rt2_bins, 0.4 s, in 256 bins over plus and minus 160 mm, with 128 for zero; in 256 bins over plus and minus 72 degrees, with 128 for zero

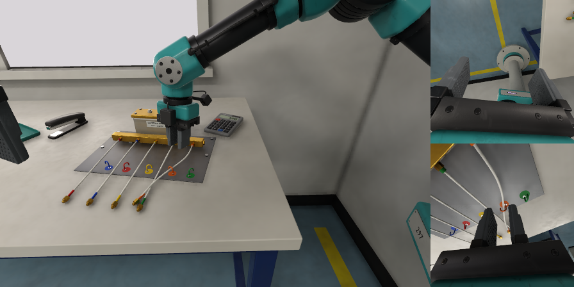R 745 -98 944, 1 13 -99, -99 13 1, 22. L 684 310 1146, 0 0 -100, 0 -100 0, 94. Camera 460 339 1243, 33 -79 -51, -92 -38 -1

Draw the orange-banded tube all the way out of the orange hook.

0 128 129 124 128 128 125 195 128 128 128 128 128 128 0
